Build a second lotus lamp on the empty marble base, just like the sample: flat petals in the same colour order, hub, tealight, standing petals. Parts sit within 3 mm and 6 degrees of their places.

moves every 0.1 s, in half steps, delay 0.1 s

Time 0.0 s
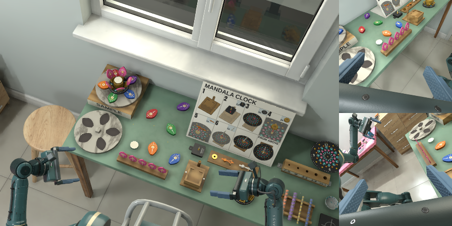C560 R560863386410538522538541583110e611887312 L428878407577556532519527406110e384890327

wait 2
L502502504
L504504508503500500500
L507506515504498498500
L509508519505498496500
L513510524507498497500
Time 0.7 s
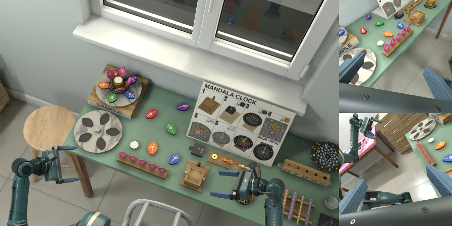C560 R560863386410538522538541583110e611887312 L429879410577555533520529406110e384891328

L517512529510496497500e512516511
L520514534510496497500e514520515
L524516539512496496500e516520516
L528516544514496498500e517518517
L533518547517496497500e521520519
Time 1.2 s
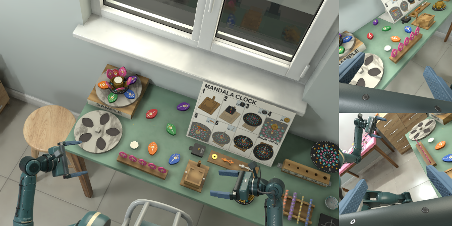C560 R560863386410538522538541583110e612887312 L435883419577549541524538410110e388896332

L538520551517496497500e521522522
L544520553519496497500e523524523
L550518554521498498500e525524527
L556514556524498500500e528524529
L565512557526498501500
